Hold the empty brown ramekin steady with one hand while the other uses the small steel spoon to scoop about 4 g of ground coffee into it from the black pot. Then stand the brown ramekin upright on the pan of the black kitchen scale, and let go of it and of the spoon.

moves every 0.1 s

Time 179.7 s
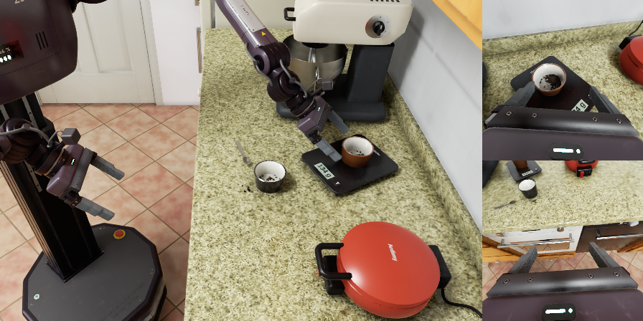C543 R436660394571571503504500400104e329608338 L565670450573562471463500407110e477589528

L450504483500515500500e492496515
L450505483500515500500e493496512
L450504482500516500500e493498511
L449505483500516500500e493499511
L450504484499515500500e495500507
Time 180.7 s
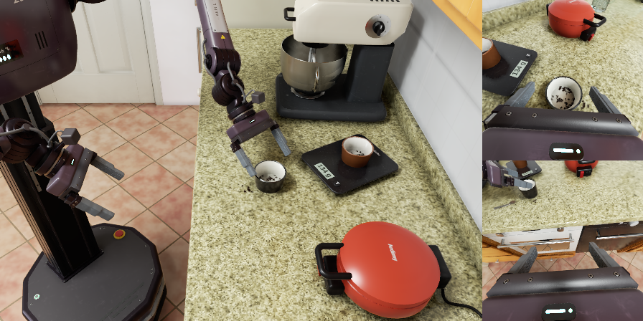C543 R436660394571570503504500400104e329608338 L521674435552562441425500434110e471587538

L497500499500501500500
hold
hold
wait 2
L500502499500500500488
L501507498
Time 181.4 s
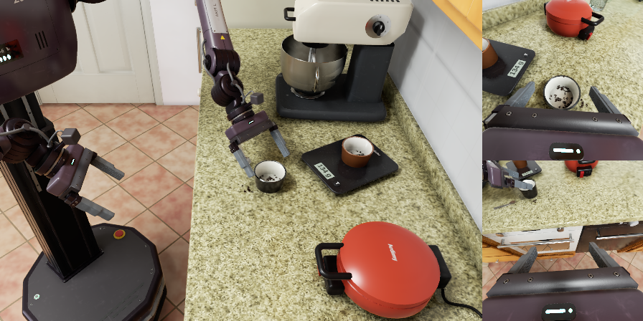C543 R436660394571570503504500400104e329608338 L520675435551562440424500435110e471587538

L502514496
L503518495
L502516496
L501510498
L500504499
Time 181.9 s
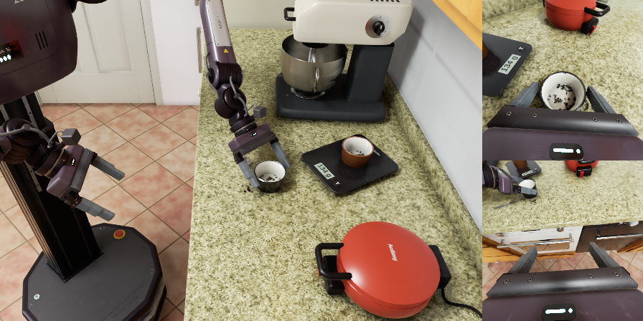C543 R436660394571571503504500400104e329608338 L522683433551562440424500435098e474591533

hold
hold
L498498500500500500472
hold
L499499500
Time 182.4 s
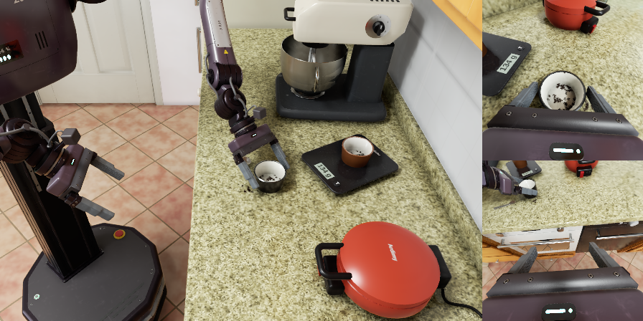C543 R436660394571570503504500400104e329608338 L521683433551562440424500435098e474591532

hold
hold
hold
hold
hold
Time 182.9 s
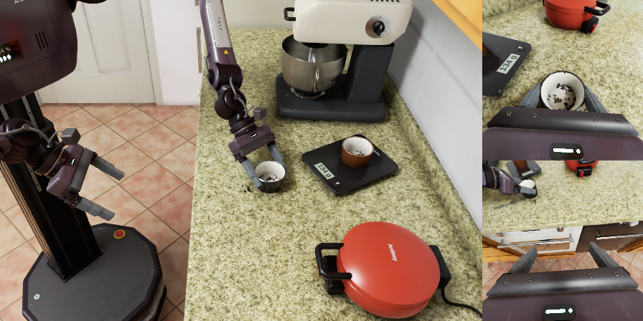C543 R436660394571571503504500400104e329608338 L522683433551562440424500435077e474591532

L499498500500500500492
L498496499
L498493497
L496490492
L492489486
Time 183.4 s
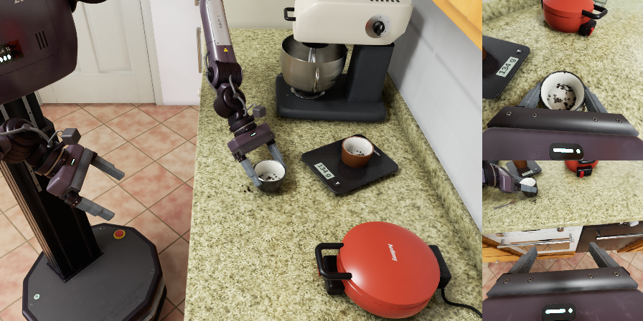C543 R436660394571571503504500400104e329608338 L521681431551562440424500435077e474591532

L488490477500501499500
L486491470
L485493467500502500500
L484495465e512504474
L484497465500501500500e512505471
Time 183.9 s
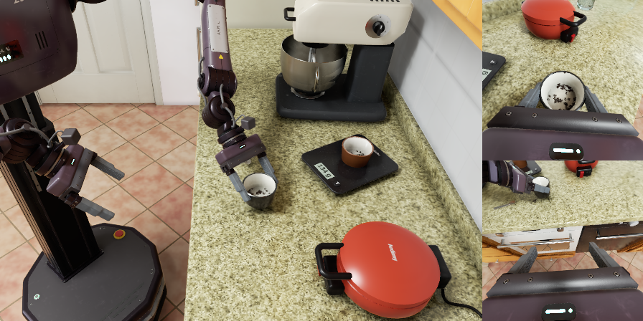C543 R436660394571571503504500400104e329608338 L514678415549562439422500437077e479593523

L483498465500501500500e510507471
L483498466500502500500e508508471
L483498466e507508469
L484499466500501500500e506508468
L484500465500501500500e504510467
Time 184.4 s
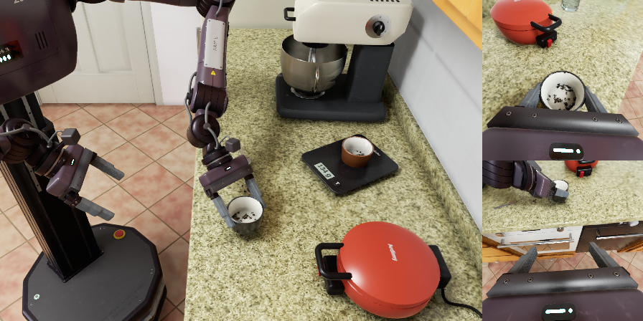C543 R435660394571571503504500400104e329608338 L505678393548562438421500439077e483596507

L484500465499502500500e503508467
L483501466e501508467
L484501467500501499500
L484502467
L486504470500501500500
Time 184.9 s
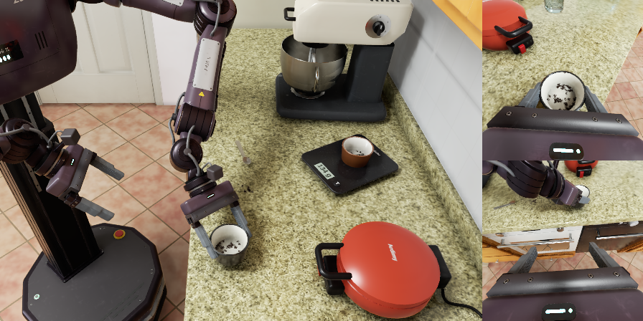C543 R435660394571570503504500400104e329608338 L496679374547561436419500441077e483601489

L488507475500502500500
L491508484
L494507491
L498504497
L499502500500500500527
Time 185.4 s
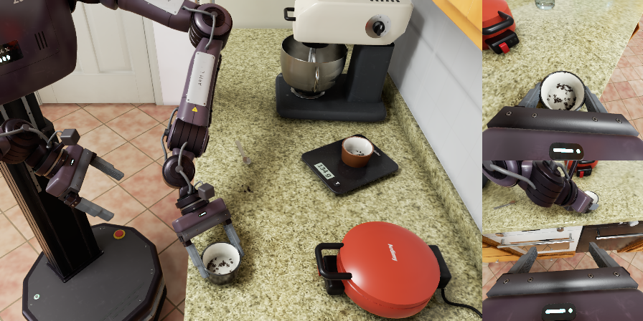C543 R435660394571570503504500400104e329608338 L493683367546562436418501442077e481605481

hold
hold
hold
hold
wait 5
L500500502
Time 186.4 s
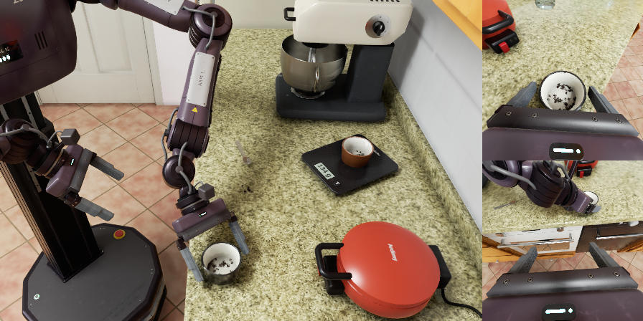C543 R435660394571570503504500400104e329608338 L493683367546562436418501442104e481605481

L501500502
hold
hold
hold
L498496502
L497493503
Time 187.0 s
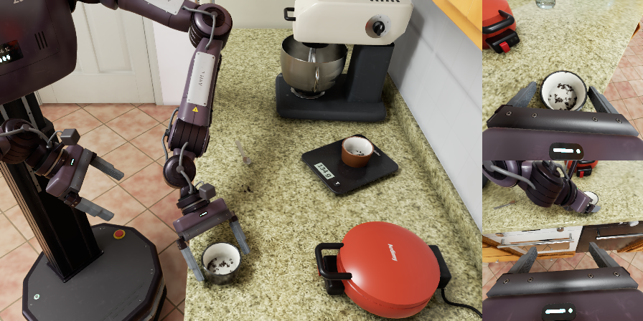C543 R435660394571570503504500400104e329608338 L493683368546562436418501442104e481605481

L496488505
L494483508
L492478512
L490474516
L487473518
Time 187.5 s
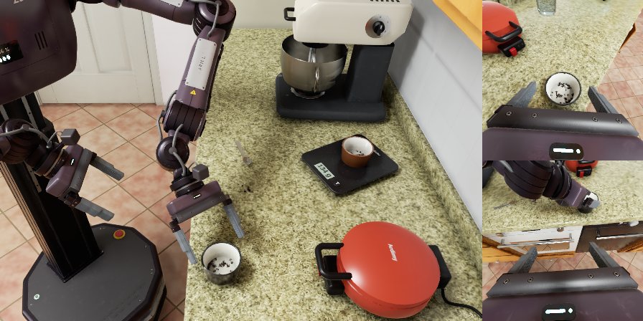C543 R435660394571570503504500400104e329608338 L490673373546562436418500442104e483601488

L486473519
L487476518
L490481515
L493487510
L495492506
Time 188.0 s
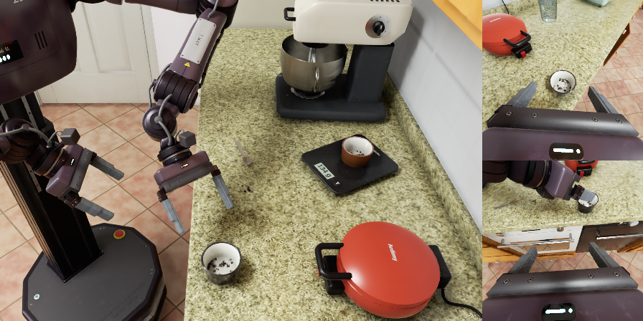C543 R435660394571570503504500400104e329608338 L484662381546562436418500442104e484597497

hold
hold
hold
L499499501
hold
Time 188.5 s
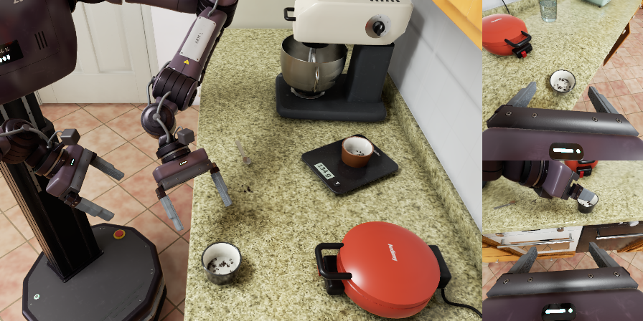C543 R435660394571570503504500400104e329608338 L483661382546562436418501442104e484597497

hold
hold
hold
hold
hold
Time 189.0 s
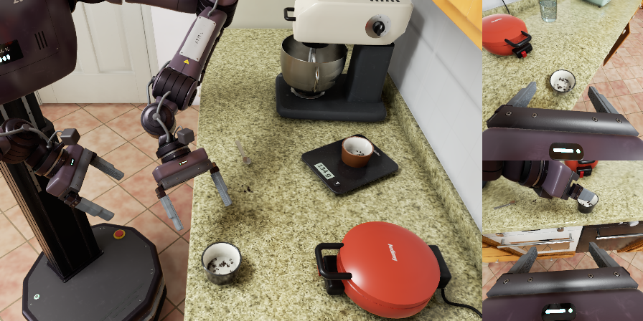C543 R435660394571570503504500400104e329608338 L483661382546562436418501442104e484597497

done
